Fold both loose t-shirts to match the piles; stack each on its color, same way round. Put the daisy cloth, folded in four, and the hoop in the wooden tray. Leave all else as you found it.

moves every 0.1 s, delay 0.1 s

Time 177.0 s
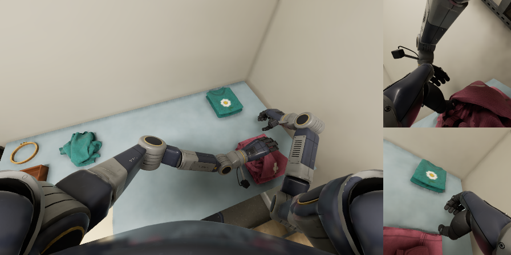C558 R597656351488599507490491599041t515519624i521575625m504574625r487575622l472576610e581631253 L593655313576558529446582480050t515486624i521421626m504420626r488421621l472418609e470613294 E500558

L497502498i500505500m500506500r500505500l500505500
Lt500496500i500506500m500506500r500505500l500505500
L498501498i500506500m500506500r500505500l500505500
L498502498t500497500i500506500m499506500r500505500l500505500
L498502499t499496500i500506500m499506500r500505500l500505500
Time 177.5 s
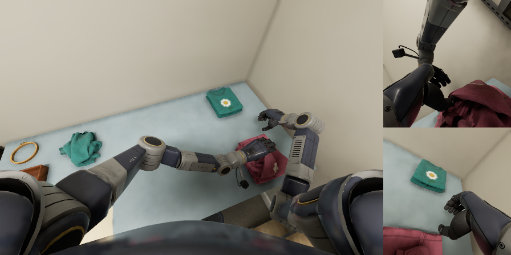C558 R597656351488599507490491599041t515519624i521575625m504574625r487575622l472576610e581631253 L593656312576558529446582480033t516479624i521430626m505430626r488429622l472427609e470614294 E500558

L498501498t499496500i500506500m500506500r500505500l500505500
L497501498t500496500i500506500m500506500r500505500l500505500
L497501499t500496500i500506500m500506500r500505500l500505500
L498501499t500495500i500506500m500506499r500505500l500505500
L498501499t500495500i500506499m500506499r500505500l500505500
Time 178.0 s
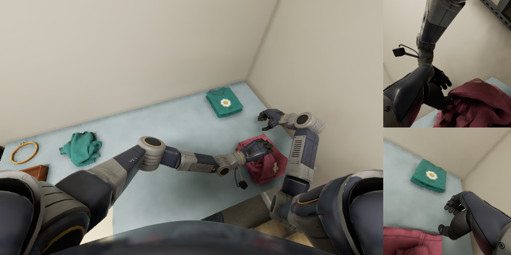C558 R597656351488599507490491599041t515519624i521575625m504574625r487575622l472576610e581631253 L592657312576558529446582480018t515473624i521440626m504440626r488437622l472435609e469614293 E500558

L498501498t500495500i500506500m500506500r500505500l500505500
L498501499t500495500i500506500m500505500r500505500l500505500
L498501499t500495500i500506500m500505500r500505500l501505500
L497501498t500495500i500507499m500506500r500505500l501505500
L497502498t500495500r500505500l500505500
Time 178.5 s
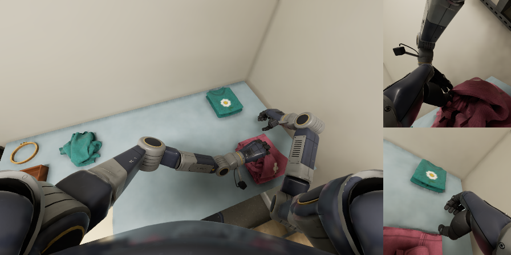C558 R597656351488599507490491599041t515519624i521575625m504574625r487575622l472576610e581631253 L591658312576558529446582480002t515466624i521448626m504449625r488445622l472443609e469614293 E500558

Lt500494500r500505500l500505500
L499500499t500492499r500505500l500505500
Lt500491499
Lt501490497m500502499
Lt502478491i498512495m501506497
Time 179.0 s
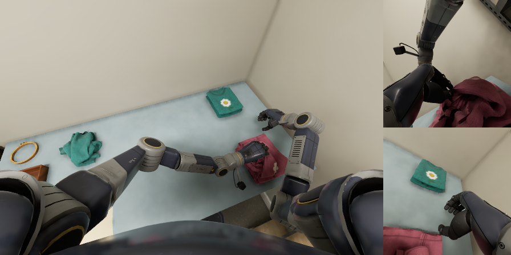C558 R597656351488599507490491599041t515519624i521575625m504574625r487575622l472576610e581631253 L591659312576558529446582480000t515462626i522448626m504453626r488453622l472451609e469614293 E500558

Lt504468484i497518492m501508495
Lt505466482i497520491m501508495
hold
Lt505470485
Li495519491
hold
L498499499
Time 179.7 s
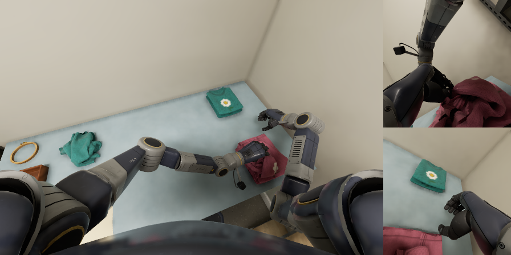C558 R597656351488599507490491599041t515519624i521575625m504574625r487575622l472576610e581631253 L591659312576558529446582480000t513456623i523448626m504454625r488453622l472451609e469614293 E500558

L496498500
L494496501
L491494502
L488494502
L487496504
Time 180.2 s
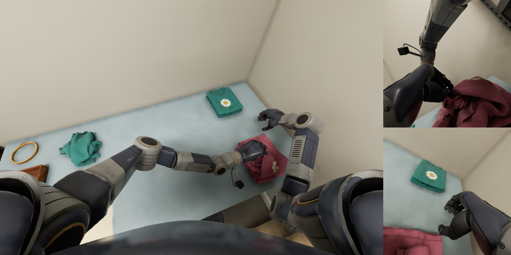C558 R597656351488599507490491599041t515519624i521575625m504574625r487575622l472576610e581631253 L588657313576558529446582480000t513456623i523448626m504454625r488453622l472451609e466615294 E500558

L487497505
L487499505
L487501505
L487503505
L488503505
